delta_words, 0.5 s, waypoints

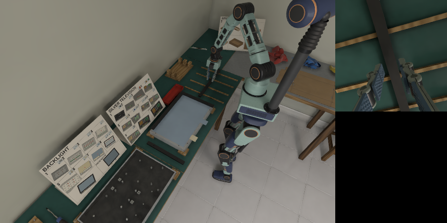R 360 1170 1359, 0 100 -1, 84 0 -54, 32. Base. Camera 1226, 0 76 65, 100 0 0

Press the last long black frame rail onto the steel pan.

R right 5 down 30 away 9 tipaway 0 B500500500
